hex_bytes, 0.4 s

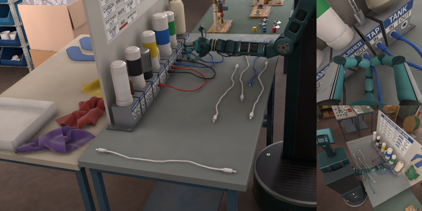R 49 808 1894, -73 44 52, 61 76 21, 3, tips 0 -7 132, 9 5 136, -11 6 136. Base. Camera 850, -6 50 86, 99 12 0

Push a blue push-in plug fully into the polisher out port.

8027CD849800800800FFF8008018087F67F57FA80A8027FA800800800
